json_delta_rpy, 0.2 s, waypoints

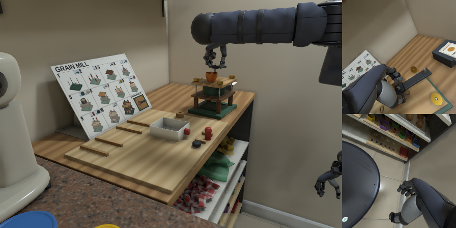R 96 -290 488, -37 0 -93, 93 0 -37, 60, tips 15 9 125, 21 84 126, 4 85 125, -12 85 122, -28 87 109. L 571 62 1121, 3 -4 -100, -98 -18 -2, 34, tips 15 -22 124, 23 -71 125, 6 -71 125, -10 -41 64, -22 -39 59. Camera -155 956 1308, 71 -61 -35, -65 -76 -1

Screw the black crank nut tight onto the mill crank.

{"right": {"position": {"x": 0.1, "y": 0.0, "z": 0.0}, "thumb": {"thumb_x": 0.1, "thumb_y": -0.3, "thumb_z": 0.0}, "index": {"index_x": 0.0, "index_y": -0.7, "index_z": -0.1}, "middle": {"middle_x": 0.0, "middle_y": -0.6, "middle_z": 0.0}, "ring": {"ring_x": 0.0, "ring_y": 0.5, "ring_z": 0.0}, "little": {"little_x": 0.1, "little_y": -0.1, "little_z": 0.0}}, "left": {"position": {"x": -1.1, "y": 2.4, "z": 18.8}, "rotation": {"roll": 0.0, "pitch": 0.0, "yaw": -0.3}, "thumb": {"thumb_x": 0.2, "thumb_y": 0.8, "thumb_z": 0.0}, "index": {"index_x": 0.1, "index_y": 0.1, "index_z": 0.0}, "middle": {"middle_x": 0.0, "middle_y": 0.2, "middle_z": -0.1}, "ring": {"ring_x": 0.0, "ring_y": 0.2, "ring_z": 1.1}, "little": {"little_x": 0.2, "little_y": 0.0, "little_z": 0.2}}}
